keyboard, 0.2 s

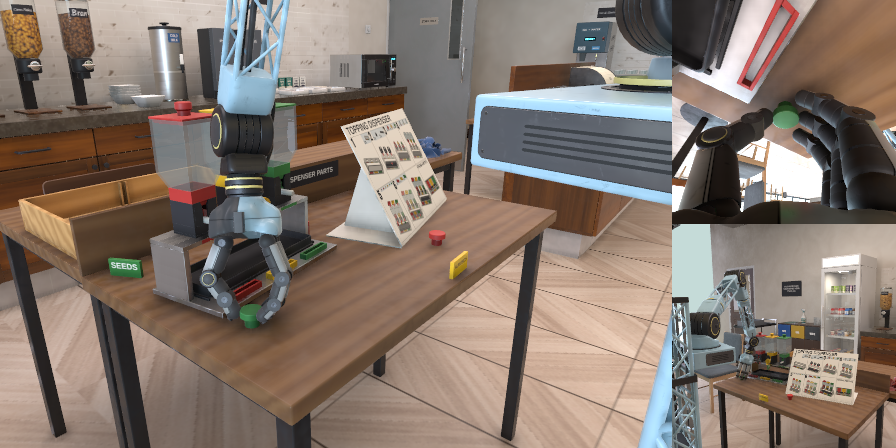R -141 376 690, 3 96 -29, 100 -3 2, 32, tips 0 -26 175, 30 23 177, 0 29 178, -30 25 177. Base. Camera 409, 0 33 95, 100 1 0

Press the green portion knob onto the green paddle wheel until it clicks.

> r3 x16 thumb 0 7 -3 index 0 -4 -2 middle 0 -6 -2 ring 0 -4 -1
